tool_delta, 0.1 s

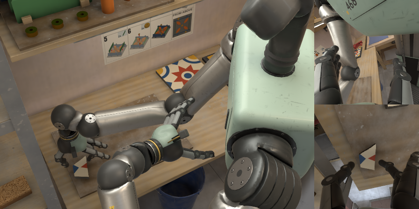R -267 1125 762, 2 100 2, 95 -3 30, 59, tips 0 -39 145, 23 102 130, 0 37 147, -23 100 131. L 107 819 656, 73 25 63, 42 56 -71, 126, tips 0 76 145, 23 -74 147, 0 -74 147, -23 -74 147. Camera 1190, 0 74 67, 100 0 0

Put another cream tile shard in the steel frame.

R498495501501499505501t500500500i500501499m500500500r500503497 L500500500
